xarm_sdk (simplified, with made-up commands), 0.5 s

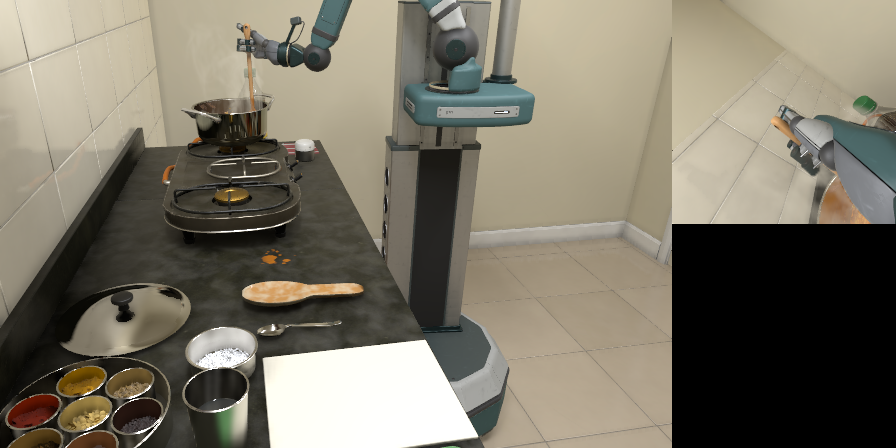R -61 -581 1198, 37 -92 14, -92 -39 -10, 0, tips 64 97 79, 23 47 56, 5 45 53. Base. Camera 1446 -395 1343, -91 6 -41, 7 100 0
arm.set_servo_cartesian([-60.6, -580.8, 1198.2, -34.6, -80.1, 147.1])
arm.set_gripper_position(0)
arm.move_thumb(63.7, 96.7, 78.9)
arm.move_index(22.7, 46.5, 56.2)
arm.move_middle(5.4, 45.1, 53.5)
base.move(0.0, 0.0, 0.0)

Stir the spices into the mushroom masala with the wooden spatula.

arm.set_servo_cartesian([-60.1, -580.7, 1198.1, -34.5, -80.4, 147.1])
arm.move_thumb(64.8, 95.8, 79.3)
arm.move_index(23.0, 48.6, 55.4)
arm.move_middle(5.4, 48.0, 52.0)
base.move(0.1, 0.0, 0.0)
